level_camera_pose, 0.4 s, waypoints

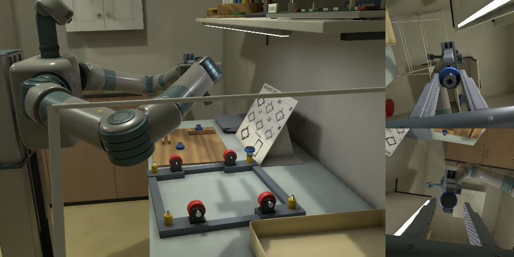R 1 181 1273, -11 12 99, -99 0 -11, 54. L -2 188 1319, 11 -12 -99, -1 -99 12, 40. Base. Camera 594, -1 29 96, 100 3 0
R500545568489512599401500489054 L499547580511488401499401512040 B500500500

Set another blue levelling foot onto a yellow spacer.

R499547580488511599401500488054 L499547580511488401499401512001
